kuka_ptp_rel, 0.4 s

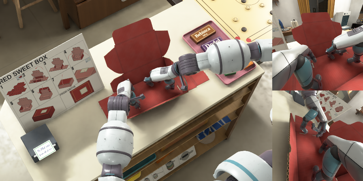R joints 86 34 -86 100 45 -52 30, 719 19 8, 7 -6 -100, 72 70 1, 35, tips 23 19 139, 23 95 140, 8 54 93. L joints 56 46 -45 100 60 -49 32, 729 146 17, -9 -45 -89, -98 21 -1, 33, tips 20 -23 139, 23 -98 143, 9 -54 93. Torso joints 486. Base. Camera -32 662 1627, 42 -29 -86, -55 -84 1

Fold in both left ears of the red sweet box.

R: PTP_REL {A1 -0.09, A2 0.12, A3 0.00, A4 -0.03, A5 0.05, A6 0.18, A7 -0.10}
R: GRIP(35.4)
R: SET_thumb({thumb_x 1.0, thumb_y 1.0, thumb_z 0.4})
R: SET_index({index_x -0.9, index_y 1.0, index_z 1.2})
L: PTP_REL {A1 -3.98, A2 3.77, A3 4.94, A4 -2.53, A5 7.17, A6 5.27, A7 -0.27}
L: GRIP(34.4)
L: SET_thumb({thumb_x 2.5, thumb_y 2.1, thumb_z 0.4})
L: SET_index({index_x 1.8, index_y 0.9, index_z -1.8})
